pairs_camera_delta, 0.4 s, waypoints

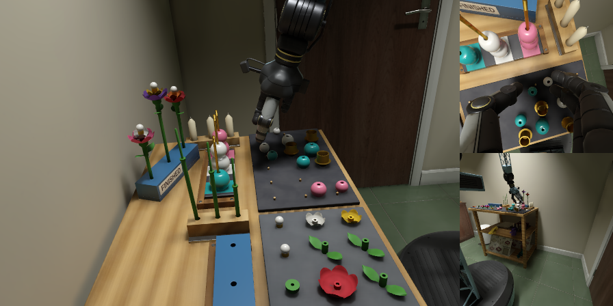R 90 -67 884, -23 80 56, 29 -49 82, 53, tips 0 -39 176, 30 37 178, 0 37 178, -30 123 159. Base. Camera 1252, -10 -88 -46

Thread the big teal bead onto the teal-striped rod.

position x=+92 y=+9 z=-5 rotation rx=+3.5 ry=+23.4 rz=+16.1 grip=+1 thumb thumb_x=+0 thumb_y=+0 thumb_z=+0 index index_x=+0 index_y=-1 index_z=-1 middle middle_x=+0 middle_y=-1 middle_z=+0 ring ring_x=+0 ring_y=+3 ring_z=-3 | base forward=+0 left=+0 turn_left=+0.0
